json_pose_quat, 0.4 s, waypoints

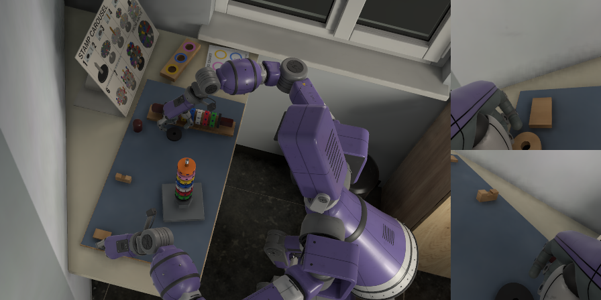R 604 -249 40, -6 13 -99, 91 42 0, 37, tips 15 11 113, 15 83 115, 6 44 74, -10 40 66. L 663 185 13, 14 -31 -94, -91 -42 0, 27, tips 16 -18 106, 16 -76 107, 6 -44 75, -10 -40 66. Base. Camera 390 740 1539, 2 -54 -84, -97 -21 12
{"right": {"position": [0.604, -0.249, 0.040], "rotation": [0.059, -0.537, -0.840, -0.039], "gripper": 0.037, "thumb": [0.015, 0.011, 0.113], "index": [0.015, 0.083, 0.115], "middle": [0.006, 0.044, 0.074], "ring": [-0.010, 0.040, 0.066]}, "left": {"position": [0.663, 0.185, 0.013], "rotation": [0.092, 0.829, -0.532, 0.146], "gripper": 0.027, "thumb": [0.016, -0.018, 0.106], "index": [0.016, -0.076, 0.107], "middle": [0.006, -0.044, 0.075], "ring": [-0.010, -0.040, 0.066]}, "base": [0.000, 0.000, 0.000]}

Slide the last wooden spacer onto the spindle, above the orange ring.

{"right": {"position": [0.605, -0.249, 0.040], "thumb": [0.016, 0.011, 0.113]}, "left": {"position": [0.663, 0.185, 0.006], "gripper": 0.019, "thumb": [0.016, -0.023, 0.106], "index": [0.017, -0.070, 0.107], "ring": [-0.010, -0.041, 0.066]}}
